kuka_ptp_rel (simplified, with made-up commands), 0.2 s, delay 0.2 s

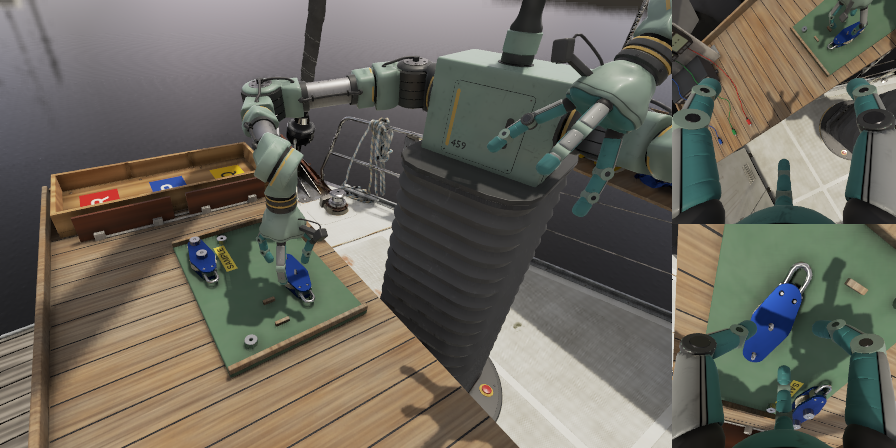R joints 82 42 -91 105 -128 102 -131, 479 -201 930, -2 1 -100, 95 -30 -2, 71, tips 0 -43 147, 38 22 146, -38 22 147. L joints 103 52 -46 141 -118 125 -63, 357 182 1256, 52 -28 -81, -39 -92 7, 142, tips 0 82 147, 71 -41 147, -71 -41 147. Torso joints 416. Base. Camera 870 279 1465, -62 -54 -57, -68 73 5

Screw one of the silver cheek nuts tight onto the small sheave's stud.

R: PTP_REL {A1 -0.49, A2 -8.04, A3 1.24, A4 -14.88, A5 -0.83, A6 0.10, A7 0.62}
R: GRIP(58.3)
R: SET_thumb({thumb_x 0.0, thumb_y 3.8, thumb_z 0.0})
R: SET_index({index_x -1.7, index_y -1.1, index_z 0.0})
R: SET_middle({middle_x 1.6, middle_y -1.1, middle_z 0.0})
L: PTP_REL {A1 0.00, A2 -0.03, A3 0.07, A4 0.17, A5 0.03, A6 0.03, A7 0.17}
